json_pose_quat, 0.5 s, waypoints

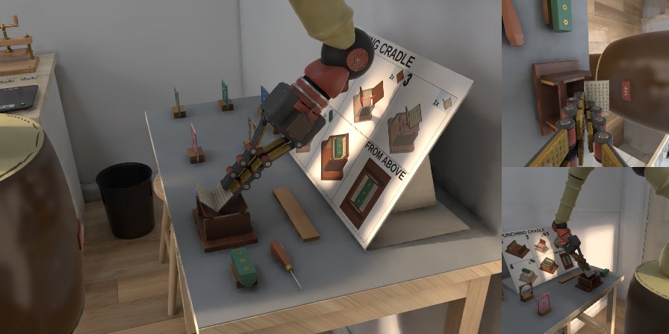R 464 -56 89, -71 3 -71, -71 1 71, 1. Camera 298 -777 509, 23 85 -47, 96 -29 -4
{"arm": {"position": [0.464, -0.056, 0.089], "rotation": [0.264, 0.645, -0.661, -0.277], "gripper": 0.001}}

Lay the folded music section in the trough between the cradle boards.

{"arm": {"position": [0.464, -0.055, 0.074], "rotation": [0.271, 0.645, -0.660, -0.273], "gripper": 0.015}}
